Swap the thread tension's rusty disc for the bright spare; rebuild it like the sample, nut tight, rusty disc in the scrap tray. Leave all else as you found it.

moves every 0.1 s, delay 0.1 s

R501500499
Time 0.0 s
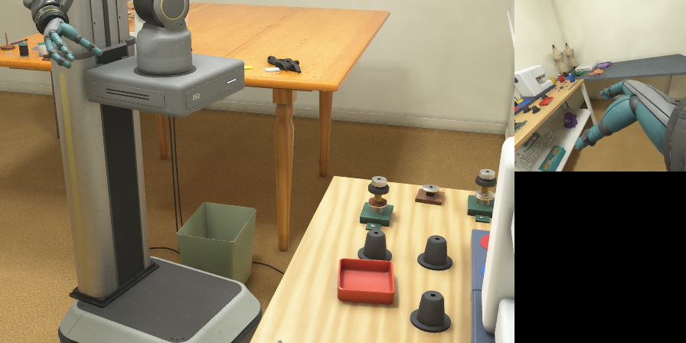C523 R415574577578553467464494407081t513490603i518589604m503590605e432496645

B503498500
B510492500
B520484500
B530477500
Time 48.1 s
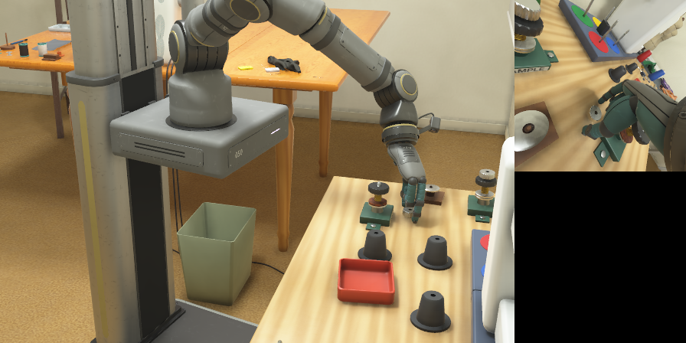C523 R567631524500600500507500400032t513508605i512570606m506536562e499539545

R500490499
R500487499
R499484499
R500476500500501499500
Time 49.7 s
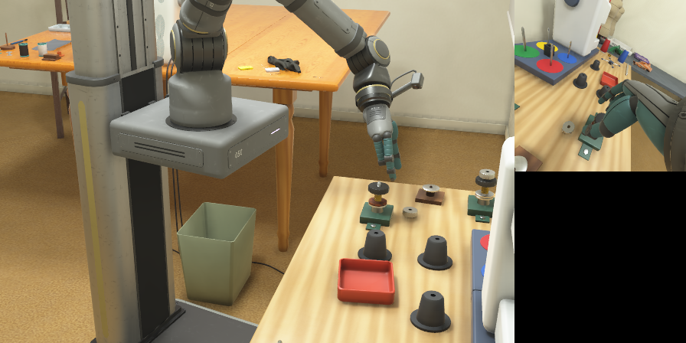C523 R558612525534592480463493407032t513508605i512570606m506536562e487524553

R483501501494519484500
R484501502494519484500
R485502502495518484500
R487507501496516485500
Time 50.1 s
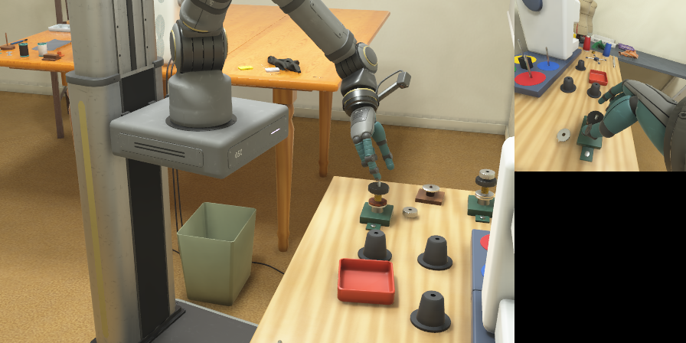C523 R553612525544583466444496417032t513508605i512570606m506536562e488523555

R491512498496513488500
R497517497497509492500
R501519496e512518486
R502515497
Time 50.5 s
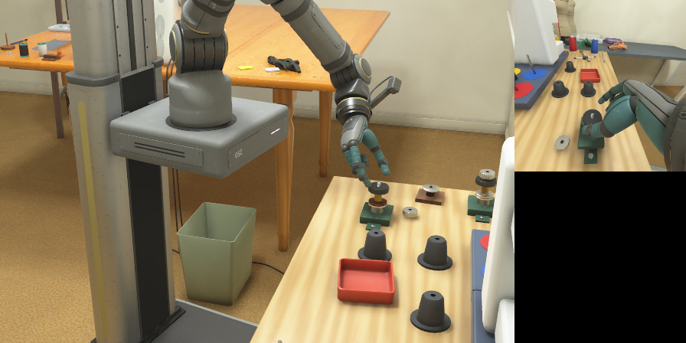C523 R551616524548577458435500424032t513508605i512570606m506536562e490525553

hold
hold
hold
hold
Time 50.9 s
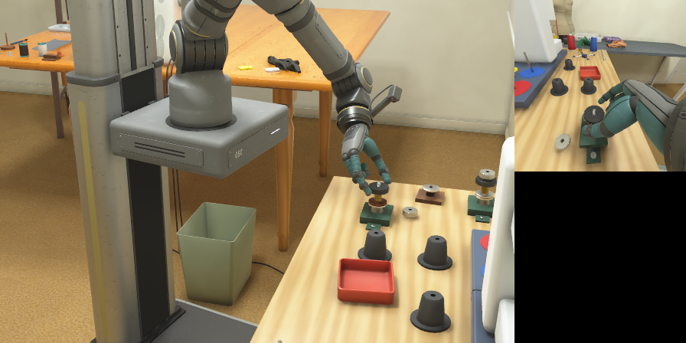C523 R551619523548577458434500425032t513509605i512570606m506536562e492529550

Rt500502500i500498500
Rt500505500i500496500
hold
Rt500504500i500495500
Rt500504500i500495500
Rt500504500i500494500
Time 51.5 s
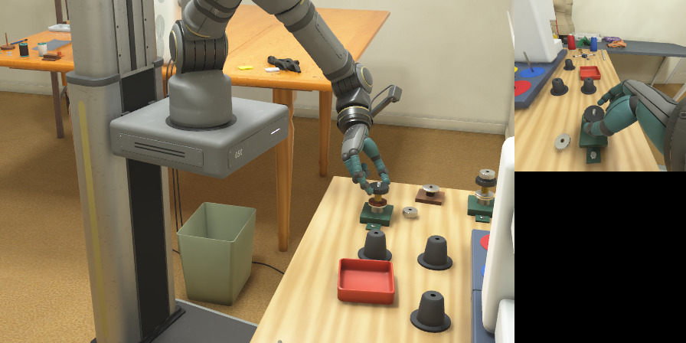C523 R551619523548577458434500425024t513514605i512564606m506536562e492529550

Rt500504500i500493500
Rt500504500i500493500
Rt500503499i501496499
Rt500507498i501493498m500500499
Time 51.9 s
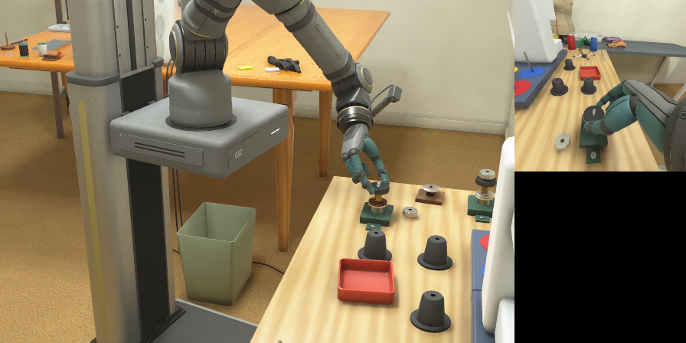C523 R551619523548577458434500425020t513515605i512560606m506536562e492529550

Rt501512498i502489497m500500497
hold
Rt501512498i501489498m500500497
Rm500500497
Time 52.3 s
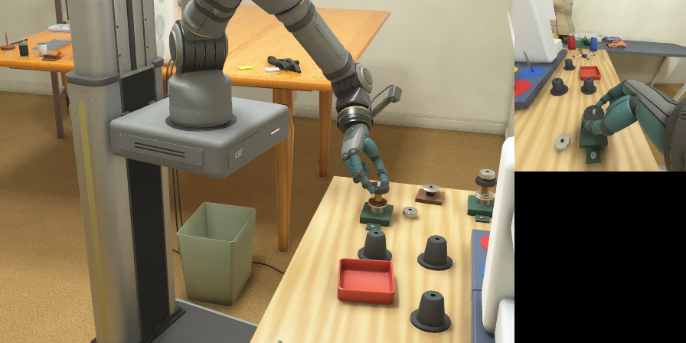C523 R551619523548577458434500425019t513516604i513560605m506536559e492529550

hold
R500498499m500500497
R500496499
R500492499
